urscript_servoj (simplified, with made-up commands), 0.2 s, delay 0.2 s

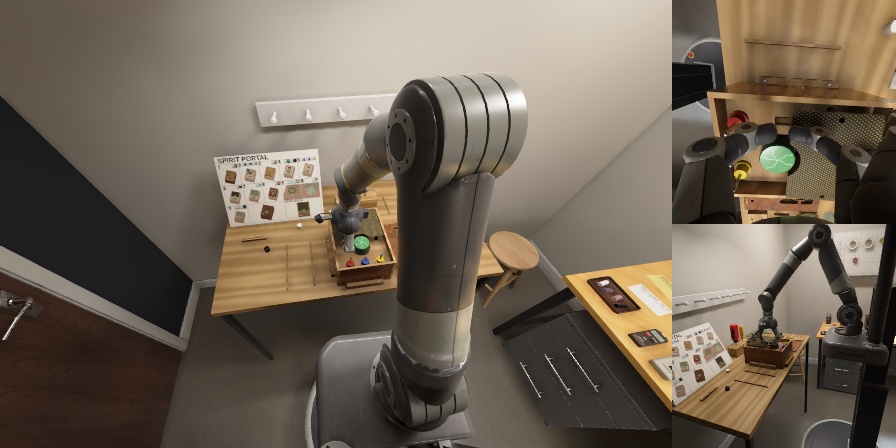R joints -7 19 1 122 -8 45 -10, 496 75 142, 0 4 -100, 100 7 0, 13, tips 0 -21 160, 30 126 155, 0 16 161, -30 122 160. Torso joints 859. Base. Head -5 50. Camera 16 150 823, 63 -6 -77, -9 -100 0
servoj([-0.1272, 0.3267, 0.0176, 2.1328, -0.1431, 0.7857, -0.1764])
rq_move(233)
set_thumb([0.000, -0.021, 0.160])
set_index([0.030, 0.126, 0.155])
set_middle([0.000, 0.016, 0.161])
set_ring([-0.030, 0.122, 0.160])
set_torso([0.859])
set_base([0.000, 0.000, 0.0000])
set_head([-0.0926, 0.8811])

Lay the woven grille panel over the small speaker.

servoj([-0.1226, 0.3451, 0.0194, 2.1415, -0.1301, 0.7533, -0.1748])
rq_move(255)
set_thumb([0.000, 0.005, 0.141])
set_index([0.030, 0.127, 0.156])
set_middle([0.000, -0.022, 0.130])
set_ring([-0.030, 0.122, 0.159])
set_base([0.000, 0.000, 0.0003])
set_head([-0.0943, 0.8807])
